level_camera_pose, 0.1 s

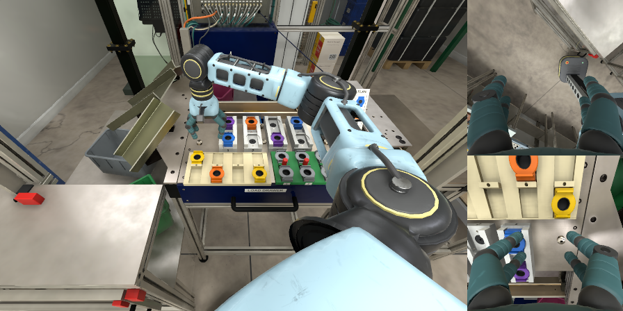R -83 424 484, 1 100 1, -100 1 0, 64, tips 18 -40 131, 19 40 131, -19 40 131, -19 -40 131. L -529 57 -185, 0 100 0, 74 0 67, 112, tips 19 66 131, 19 -66 131, -19 -66 131, -19 66 131. Base. Head -42 48. Camera 504, 0 75 67, 100 0 0
R479606371501600501400501500064t500500500i500500500m500500500r500500500 L368514204500600500574500567112t500500500i500500500m500500500r500500500 B500500500 E500500

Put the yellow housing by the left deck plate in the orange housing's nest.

R472610360500600500400500500064i500501500r500499500
